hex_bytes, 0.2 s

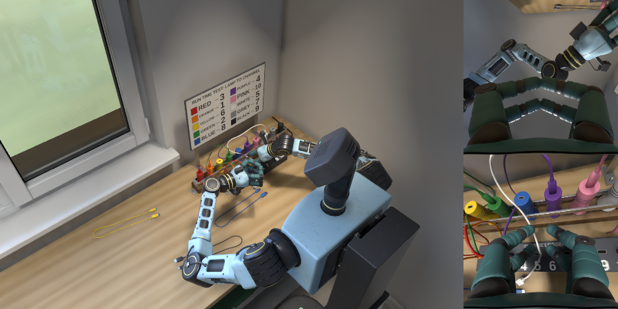R 82 1213 1210, -52 74 43, 77 19 60, 17, tips 19 -16 131, 19 17 131, -19 16 131, -19 -17 131. L 103 1075 1015, 88 3 47, -47 0 88, 0, tips 19 6 108, 19 -7 109, -19 -7 108, -19 6 108. Base. Camera 1294, -1 70 71, 100 2 0

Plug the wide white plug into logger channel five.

800800800800800800EE48008527F68007CA8008007CA801800839800800800800800800800FF1800800800800800800800800800800800800800800800
